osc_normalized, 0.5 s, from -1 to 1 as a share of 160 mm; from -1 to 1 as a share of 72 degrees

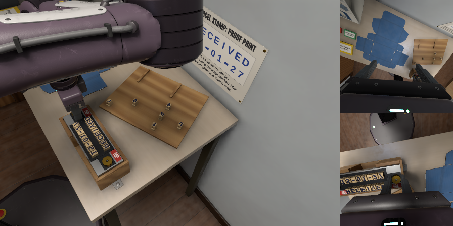R 311 -69 89, 0 0 -100, 29 96 0, 23. L 571 154 396, 0 0 -100, 9 -100 0, 110. Base. Camera 145 -501 635, 51 34 -79, 64 -76 8

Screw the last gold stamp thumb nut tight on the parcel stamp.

[0.002, 0.000, -0.006, 0.000, 0.000, -0.392, 1.00, 0.000, 0.000, 0.000, 0.000, 0.000, 0.000, -1.00, 0.000, 0.000, 0.000]
